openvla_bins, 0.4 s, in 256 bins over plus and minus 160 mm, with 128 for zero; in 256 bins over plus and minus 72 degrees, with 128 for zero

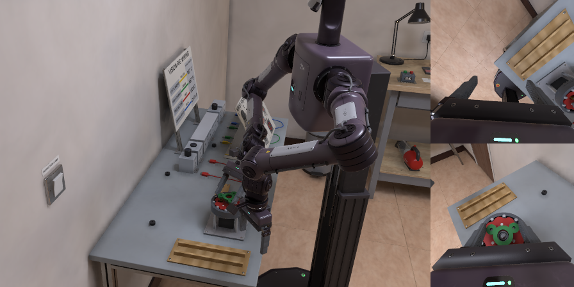R 41 191 1618, -49 87 -10, -73 -34 59, 72. L 116 291 1373, -3 88 48, -47 -43 77, 109. Base. Camera 1069, 3 -88 -47

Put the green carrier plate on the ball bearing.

128 135 131 128 128 128 143 128 128 128 128 128 128 252 128 128 128
